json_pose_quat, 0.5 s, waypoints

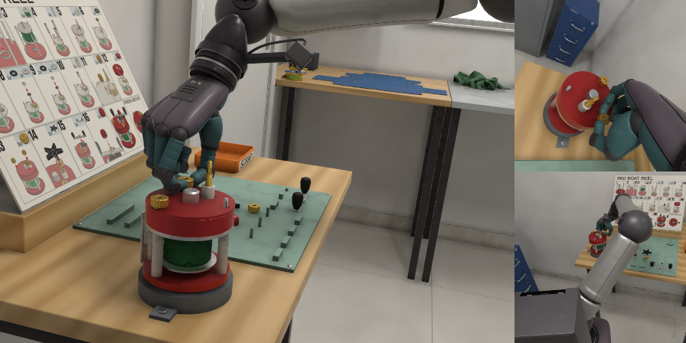R 602 -115 101, 0 0 -100, 63 77 0, 1, tips 18 35 105, 19 59 106, 7 43 71, -9 40 63, -21 39 57. Base. Camera 588 554 339, -10 -95 -29, -99 8 8
{"arm": {"position": [0.602, -0.115, 0.101], "rotation": [0.002, 0.336, 0.942, -0.001], "gripper": 0.001, "thumb": [0.018, 0.035, 0.105], "index": [0.019, 0.059, 0.106], "middle": [0.007, 0.043, 0.071], "ring": [-0.009, 0.040, 0.063], "little": [-0.021, 0.039, 0.057]}, "base": [0.000, 0.000, 0.000]}

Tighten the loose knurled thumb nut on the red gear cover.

{"arm": {"position": [0.603, -0.116, 0.103], "rotation": [0.000, 0.514, 0.858, -0.001], "gripper": 0.000, "thumb": [0.020, 0.055, 0.093], "index": [0.023, 0.039, 0.094], "middle": [0.006, 0.043, 0.067], "ring": [-0.010, 0.040, 0.058], "little": [-0.020, 0.040, 0.054]}}
